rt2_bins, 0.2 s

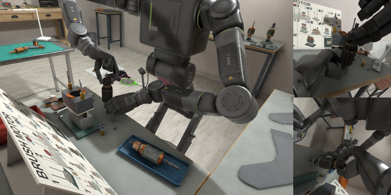R 320 -56 980, 38 59 -72, -84 55 1, 25, tips 14 27 125, 24 66 125, 7 66 125, -10 43 56, -22 42 51. L 325 -44 863, 16 -75 -64, -98 -3 -21, 0, tips 22 -37 123, 16 -61 125, 7 -43 74, -10 -41 64, -22 -39 59. Base. Camera 694 490 1303, -64 -56 -52, -69 72 6

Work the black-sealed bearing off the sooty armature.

0 128 128 128 128 128 128 228 128 128 128 128 128 128 128 128 128 128 128 128 128 128 128 128 128 128 128 128 127 217 125 129 128 128 128 128 128 128 128 128 128 128 128 128 128 128 128 128
